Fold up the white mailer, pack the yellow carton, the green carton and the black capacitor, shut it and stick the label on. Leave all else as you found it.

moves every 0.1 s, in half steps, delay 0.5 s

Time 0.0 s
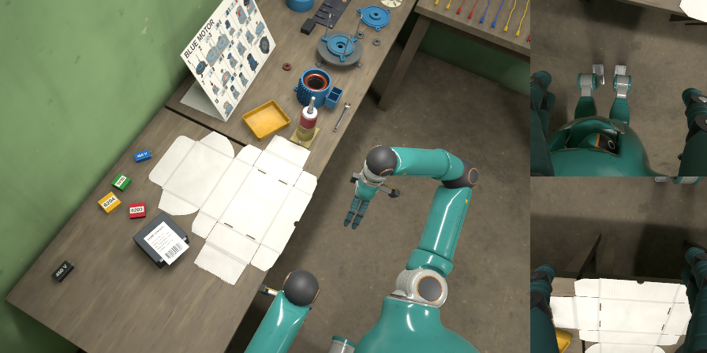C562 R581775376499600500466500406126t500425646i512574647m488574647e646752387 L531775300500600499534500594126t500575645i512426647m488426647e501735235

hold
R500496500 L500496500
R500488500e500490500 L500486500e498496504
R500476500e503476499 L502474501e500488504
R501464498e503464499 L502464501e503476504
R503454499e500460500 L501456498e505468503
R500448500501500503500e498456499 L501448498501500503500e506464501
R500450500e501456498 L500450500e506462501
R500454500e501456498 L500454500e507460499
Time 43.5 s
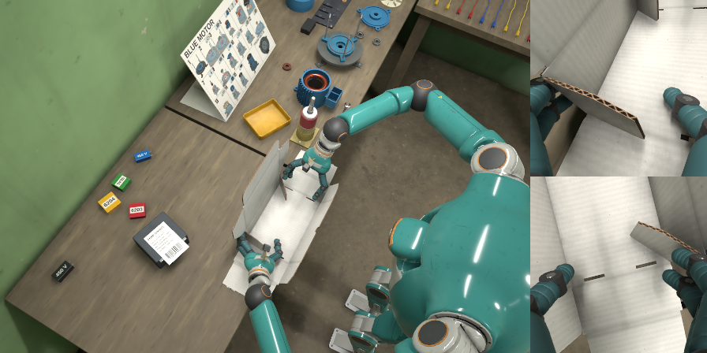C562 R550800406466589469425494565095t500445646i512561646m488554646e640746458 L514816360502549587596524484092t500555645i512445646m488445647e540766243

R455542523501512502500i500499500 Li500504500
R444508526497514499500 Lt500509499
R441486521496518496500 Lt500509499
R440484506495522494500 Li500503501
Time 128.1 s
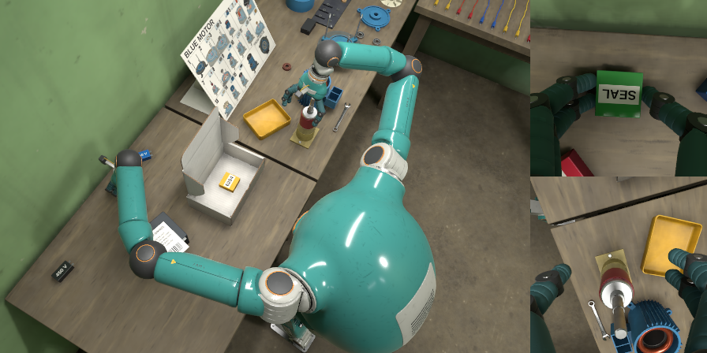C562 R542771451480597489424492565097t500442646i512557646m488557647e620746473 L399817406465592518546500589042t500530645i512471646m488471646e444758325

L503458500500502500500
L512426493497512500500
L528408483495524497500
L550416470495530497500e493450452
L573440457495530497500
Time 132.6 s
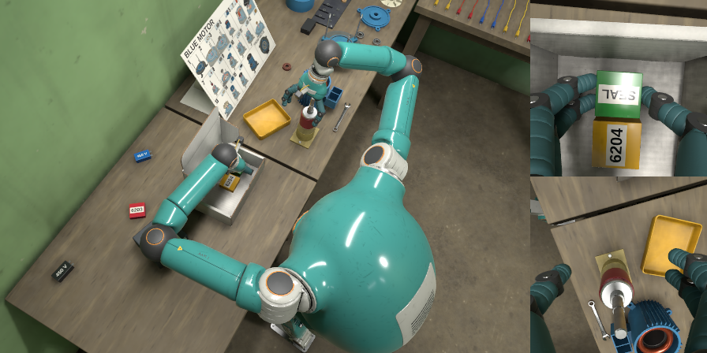C562 R542771451480597489424492565097t500442646i512557646m488557647e620746473 L493816423513592536591503458040t500529645i512472646m488472647e448761336

Lt500505500i500495500m500495500
hold
hold
hold
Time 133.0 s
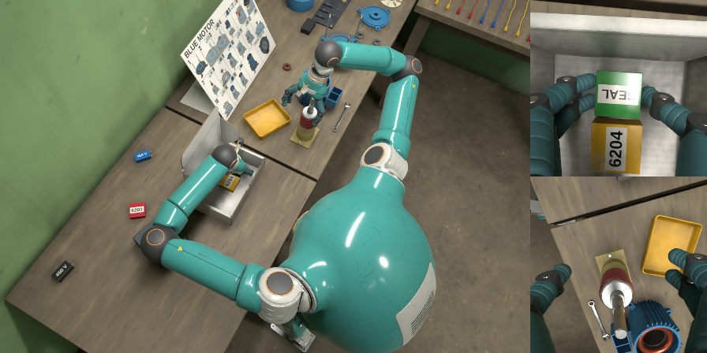C562 R542771451480597489424492565097t500442646i512557646m488557647e620746473 L493817423513592536591503458044t500531645i512470647m488470647e448761336

hold
hold
L502462499e498472501
L503424498e497452500
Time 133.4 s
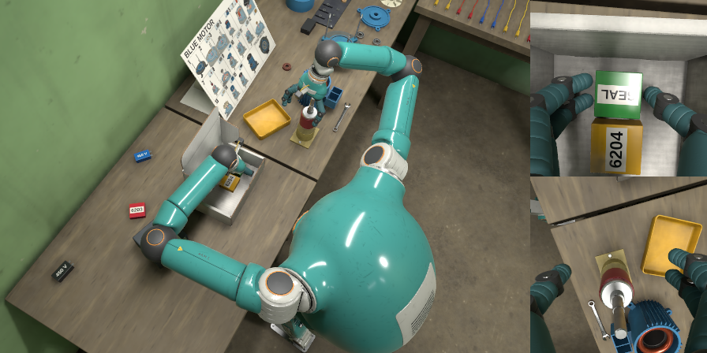C562 R543771451480597489424492565097t500442646i512557646m488557647e620746473 L493817423514592536591503458054t500536645i512465647m488465647e448761336

L505410496e501448504
L511420488498500501500e501454502
L533442455495500504500e498456491
L552464420492500506500
L537482399489502509500
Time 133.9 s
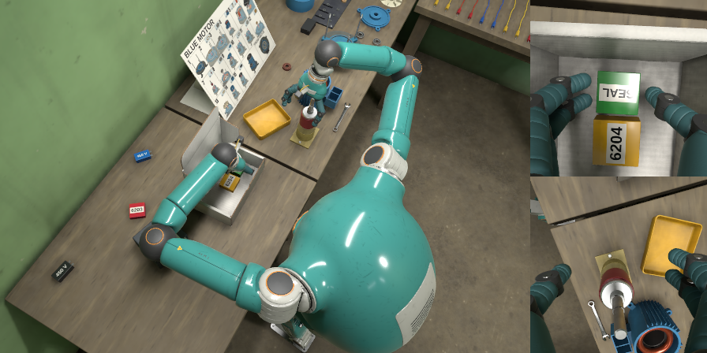C562 R542771451480597489424492565097t500442646i512557646m488557647e620746473 L493809422513592537591504458054t500536645i512465647m488465647e448756336

L511486392489502509500
L484490387489500509500
L465494385488502507500
L450498386488502507500
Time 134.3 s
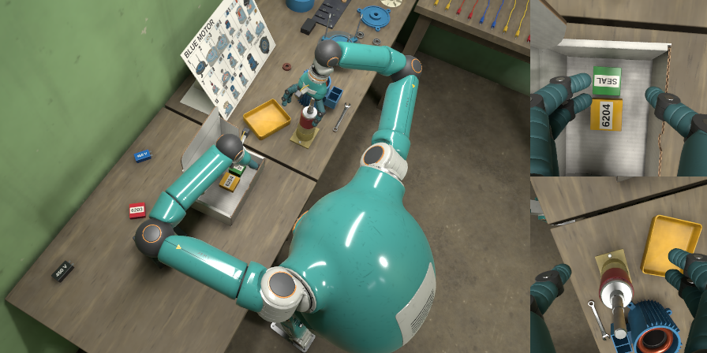C562 R542771451480597489424492565097t500442646i512557646m488557647e620746473 L500796413511594534590505458054t500536645i512465647m488465647e448747335

L438498393488502507500e491482379
L424498405489502509500e503478372
L411498415489502509500
L402498425488500507500
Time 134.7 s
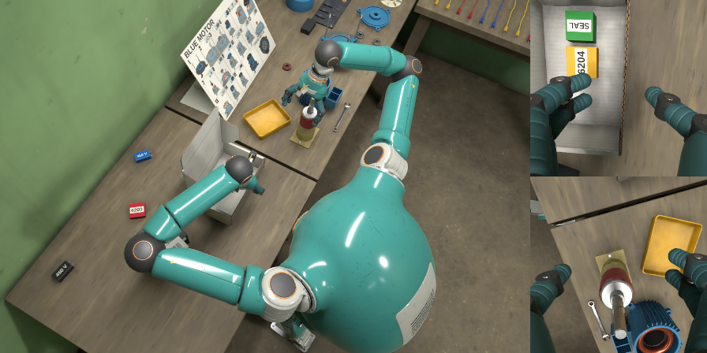C562 R542771451480597489424492565097t500442646i512557646m488557647e620746473 L498793389505596527590508456054t500536645i512465647m488465647e444742319

L396498434488500507500
L391500441488502507500
L386498447489502509500
L384498457489502509500
